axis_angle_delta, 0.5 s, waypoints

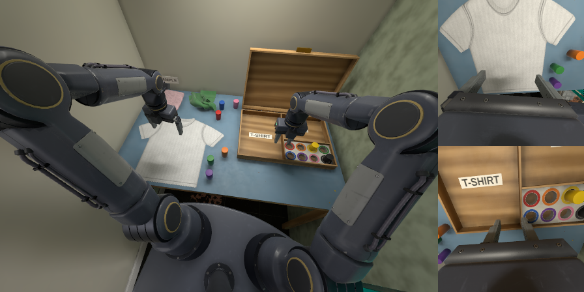R 519 -127 107, 0 0 -100, 16 -99 0, 45. L 389 353 174, 0 0 -100, 0 -100 0, 110. Base. Head 17 57. Camera 40 21 706, 52 16 -84, 29 -96 0

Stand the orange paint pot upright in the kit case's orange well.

right position: -6.2 16.7 0.1; rotation: 0.53 0.18 0.83 0.3; gripper: 4.8
left position: 0.0 0.0 0.0; rotation: 0.22 -0.98 -0.03 0.1
